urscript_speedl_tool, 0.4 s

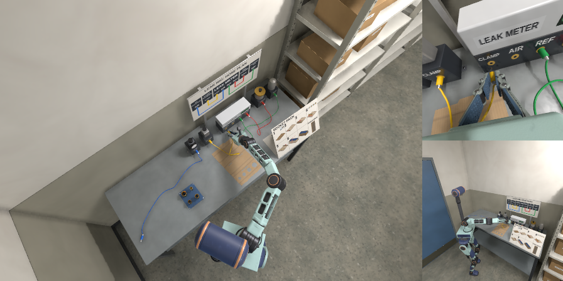R 42 1796 798, -45 68 58, 80 1 60, 14. Base. Camera 2737, -5 92 38, 100 6 0

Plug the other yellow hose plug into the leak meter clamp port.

speedl(in_tool([0.018, 0.007, 0.007, 0.00, 0.00, 0.00]), a=5)
rq_move(255)
set_base([0.000, 0.000, 0.000])
